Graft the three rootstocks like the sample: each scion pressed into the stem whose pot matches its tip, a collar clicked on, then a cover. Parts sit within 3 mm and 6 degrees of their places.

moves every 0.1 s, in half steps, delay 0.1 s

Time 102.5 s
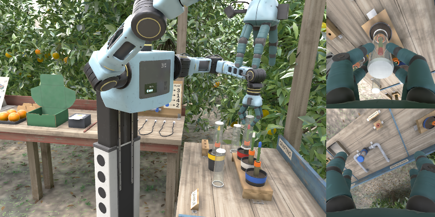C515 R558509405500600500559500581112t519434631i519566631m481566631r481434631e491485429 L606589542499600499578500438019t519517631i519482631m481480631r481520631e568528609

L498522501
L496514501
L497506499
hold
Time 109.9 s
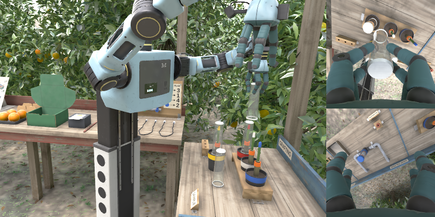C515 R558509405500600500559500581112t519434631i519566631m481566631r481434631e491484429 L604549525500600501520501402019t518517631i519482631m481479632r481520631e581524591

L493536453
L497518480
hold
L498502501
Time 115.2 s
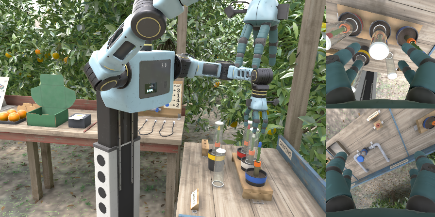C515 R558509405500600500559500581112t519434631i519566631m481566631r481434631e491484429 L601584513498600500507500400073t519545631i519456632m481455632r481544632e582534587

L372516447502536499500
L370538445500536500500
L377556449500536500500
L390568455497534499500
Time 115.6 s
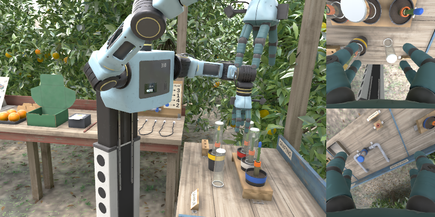C515 R558509405500600500559500581112t519434631i519566631m481566631r481434631e491484429 L581584505499600501488501401076t519546631i519454631m481454631r481546631e585535581

L417574468500530500500
L445570479498524501500
L470548490
hold
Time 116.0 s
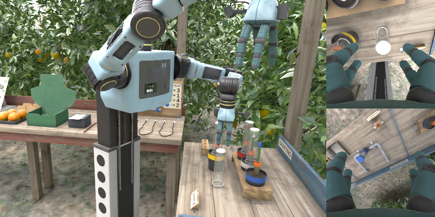C515 R558509405500600500559500581112t519434631i519566631m481566631r481434631e491484429 L567594499500600501471501404076t519546631i519454631m481454631r481546631e586541572

hold
hold
hold
L498530501t500494500i500505500m500505500r500495500
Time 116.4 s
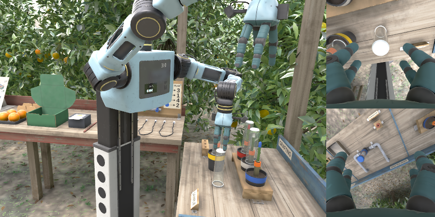C515 R558509405500600500559500581112t519434631i519566631m481566631r481434631e491484429 L564599498500600500467500405076t519546631i519454631m481454631r481546631e586543571

L498560501t500488500i500511500m500511500r500489500
L498578501t500488500i500511500m500511500r500489500
L498574501499502498500t500488500i500511500m500511500r500489500
L498554501t500488500i500512500m500512500r500488500
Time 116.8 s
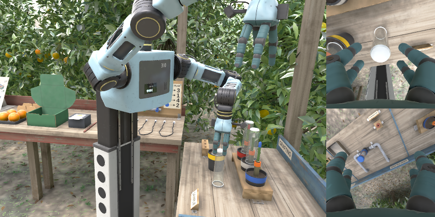C515 R558509405500600500559500581112t519434631i519566631m481566631r481434631e491484429 L564607498499600500467500405059t519536631i519462631m481461631r481539631e585546571

L496534501t500488500i500512500m500512500r500488500
L498516501t500488500i500512500m500512500r500488500
Lt500488500i500513500m500513500r500487500
Lt500495500i500512500m500513500r500488500
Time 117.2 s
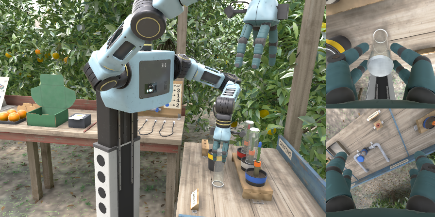C515 R558509405500600500559500581112t519434631i519566631m481566631r481434631e491484429 L564614498500600500467500406033t519523631i519474632m481474632r481526632e584549571

Lt500495500i500506500m500506500r500494500
Lt500497499i500503499m500503499r500497499
Lt500493498i500507497m500507497r500492497
Lm500508497
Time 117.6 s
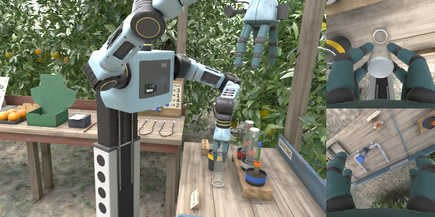C515 R558509405500600500559500581112t519434631i519566631m481566631r481434631e491484429 L565615498500600500467500406021t519518632i519480632m481480632r481520632e584549571

Li500508497
Lt500495498m500508497
hold
hold
L498464501e506482498
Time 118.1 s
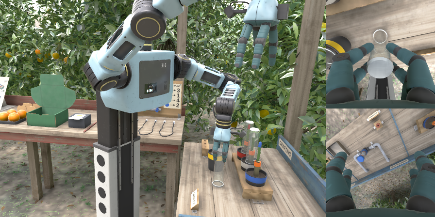C515 R558509405500600500559500581112t519434631i519566631m481566631r481434631e491484429 L565615498500600500467500406020t519517631i519481631m481480632r481519632e584549571

L500428500e511466500
L506388498
L511368496
L523356493
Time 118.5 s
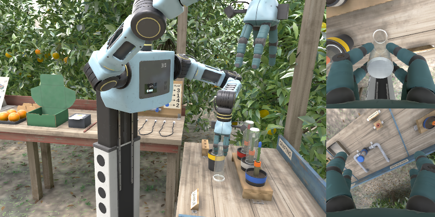C515 R558509405500600500559500581112t519434631i519566631m481566631r481434631e491485429 L565605498500600500467500406020t519517631i519481631m481480631r481519631e586544571

L534354489
L550358485
L561364481
L573372478e508442471
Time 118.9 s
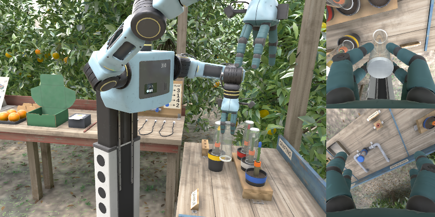C515 R558509405500600500559500581112t519434631i519566631m481566631r481434631e491485429 L571581496500600499467500406020t519517631i519481631m481480631r481519631e587535570

L584380474e505432468
L595394470e502422465
L601414467e500436461
L594452472e499460464
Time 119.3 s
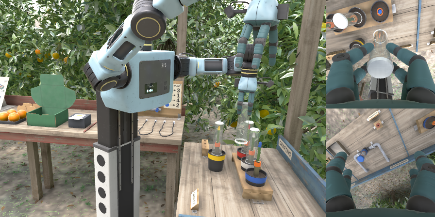C515 R558509405500600500559500581112t519434631i519566631m481566631r481434631e491484429 L585560492500600500467500406020t519517631i519481631m481480631r481519631e588524566

L577486477e500488468
L546506486e501502480
L521506494e500500489
Le500502496
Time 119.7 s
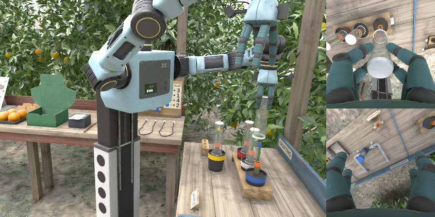C515 R558509405500600500559500581112t519434631i519566631m481566631r481434631e491484429 L599555487499600500467500406020t519517631i519481631m481480631r481519631e588520561

hold
hold
hold
L498516501
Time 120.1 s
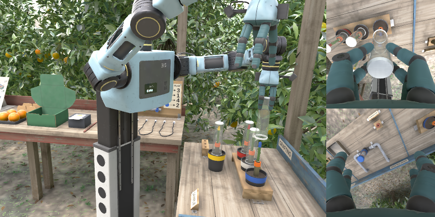C515 R558509405500600500559500581112t519434631i519566631m481566631r481434631e491484429 L600555487500600500467500406020t519517631i519481631m481480631r481519631e588520560

L497534499498500501500
L496564501
L496584501
L496606501
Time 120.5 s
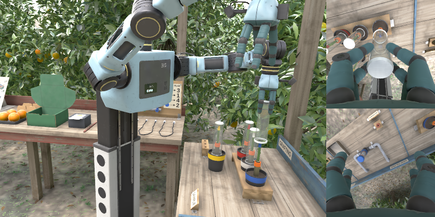C515 R558509405500600500559500581112t519434631i519566631m481566631r481434631e491484429 L600559487500600499467499406020t519517631i519481631m481480631r481519631e589522561

L498616501
L498614501
L496604501
L496586501
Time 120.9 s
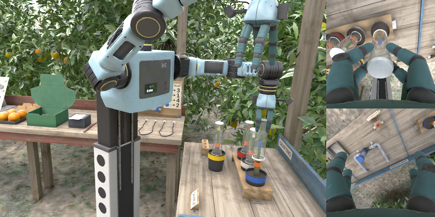C515 R558509405500600500559500581112t519434631i519566631m481566631r481434631e491484429 L600577487500600499467499406020t519517631i519481631m481480631r481519631e589530563

L496568501
L498550501
L498534501
L498522501
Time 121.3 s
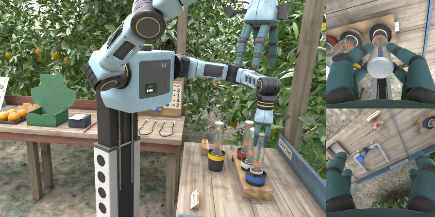C515 R558509405500600500559500581112t519434631i519566631m481566631r481434631e491484429 L600592487499600499467499406020t519517631i519481631m481480631r481519631e588535563

L496514501
hold
Lt499496499i501507498m501507498r501493497
hold
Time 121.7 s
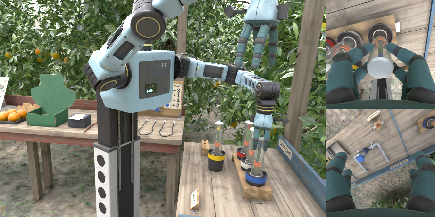C515 R558509405500600500559500581112t519434631i519566631m481566631r481434631e491484429 L600596487500600499467499406020t519517631i519481631m481480631r481519631e588536563

L498500501
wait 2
Lt500498499i501504499m501503499r501496499
Lt501500500i500499500m500499500r500500501
Lt500502500i500498500m500498500r500502500
Lt500504500i500496500m500496500r500504500
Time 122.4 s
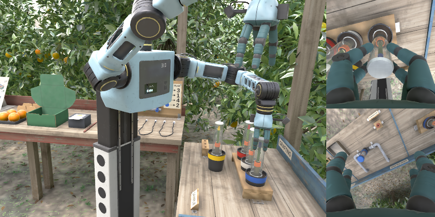C515 R558509405500600500559500581112t519434631i519566631m481566631r481434631e491484429 L600596487500600499467499406022t519518631i519480631m481479631r481519631e588536563

Lt499509500i500493500m500493500r500508500
Lt499509500i500492500m500493500r500509500
Lt500505500i500496500m500497500r500504500
Li500499500
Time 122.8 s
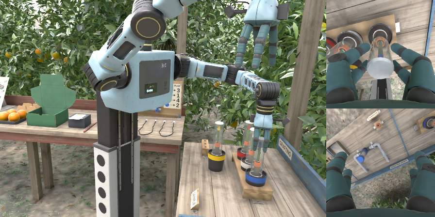C515 R558509405500600500559500581112t519434631i519566631m481566631r481434631e491484429 L600596487500600499467499406037t518526631i519473631m481473631r481527631e588536563

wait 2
L498470501t500512500i500489500m500489500r500511500
L496438500t500516500i500484500m500484500r500516500
L492404501
L484386502e504454499
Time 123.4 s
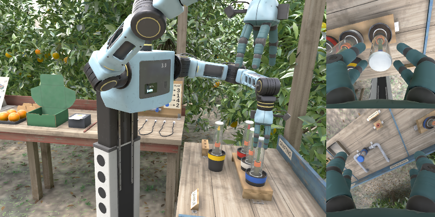C515 R558509405500600500559500581112t519434631i519566631m481566631r481434631e491484429 L600590487500600499467499406059t519538632i519463632m481463632r481536632e588535563

L459390505
L436404507
L422432509
L426458509
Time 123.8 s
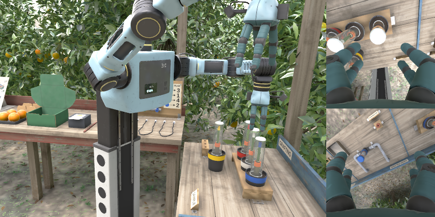C515 R558509405500600500559500581112t519434631i519566631m481566631r481434631e491484429 L593573488500600499467499406069t519542631i519458632m481458631r481542631e589527564

L449478507
hold
hold
hold
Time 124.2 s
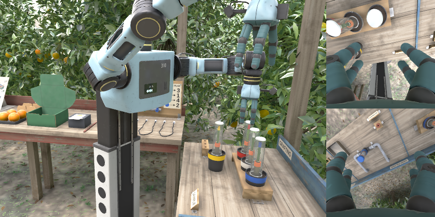C515 R558509405500600500559500581112t519434631i519566631m481566631r481434631e491485430 L585569489500600499467499406069t519542631i519458632m481458631r481542631e588526565

hold
hold
hold
hold
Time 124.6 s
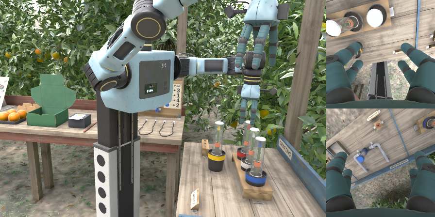C515 R558509405500600500559500581112t519434631i519566631m481566631r481434631e491485430 L585569489500600499467499406069t519542631i519458631m481458631r481542631e588526565

hold
hold
hold
hold
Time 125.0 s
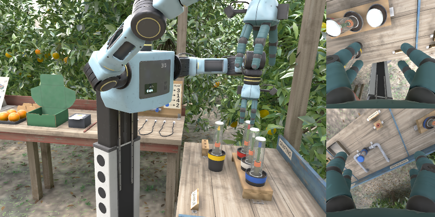C515 R558509405500600500559500581112t519434631i519566631m481566631r481434631e491485429 L585569489500600499467499406069t519542631i519458632m481458631r481542631e588526565

done
